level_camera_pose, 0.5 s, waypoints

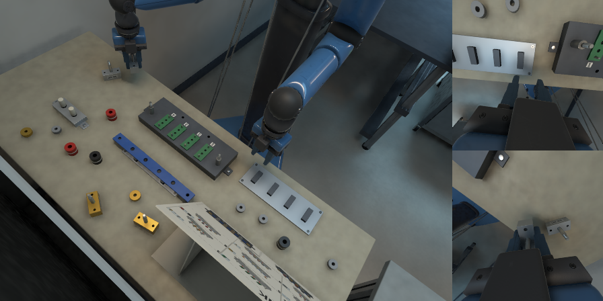R -219 711 773, -1 100 0, -97 -1 -25, 27. L 196 705 443, 0 100 0, -73 0 69, 36. Base. Camera 1588, 11 84 53, 99 -13 0
R445678443499600500403499475027 L549676361500600500427500569036 B500500500

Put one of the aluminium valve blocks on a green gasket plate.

R463670421500600500400500501016 B500501500
